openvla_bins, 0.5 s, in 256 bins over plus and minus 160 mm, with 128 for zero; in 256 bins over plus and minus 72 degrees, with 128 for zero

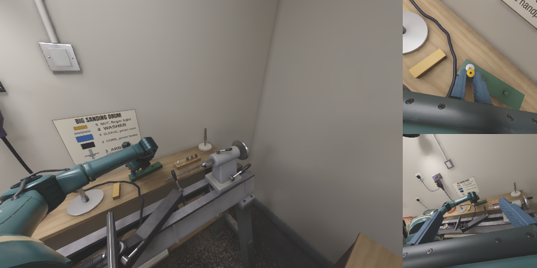R 246 -82 100, -74 -9 66, 67 -15 73, 110. L -326 177 661, -54 61 58, 44 -39 81, 15. Base. Head 18 26. Camera 512, 0 -90 -43

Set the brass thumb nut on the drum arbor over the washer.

128 128 128 128 128 128 255 121 133 134 128 128 129 27 128 128 128 128 128
